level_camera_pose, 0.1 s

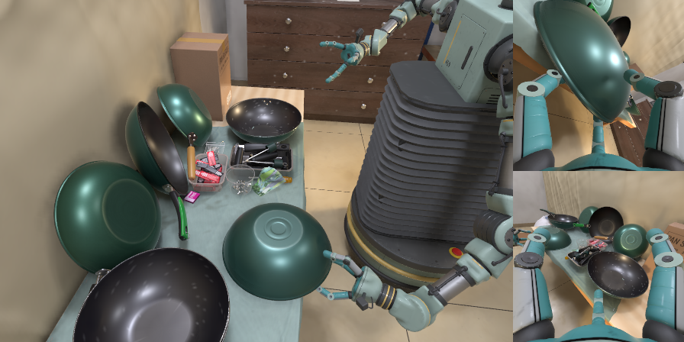R 301 454 1180, -79 7 -61, -55 35 76, 142, tips 0 -82 147, 71 41 147, -71 41 147. L 187 738 467, -86 -5 51, 5 -100 -3, 84, tips 0 50 147, 43 -26 146, -43 -26 146. Camera 763, 0 65 76, 100 0 0
R575614545421507439445535576142t500500500i500500500m500500500 L547685367414495551505400497084t500500500i500500500m500500500

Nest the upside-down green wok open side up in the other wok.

L545676368414492551507400496066t500490499i488508499m513508498
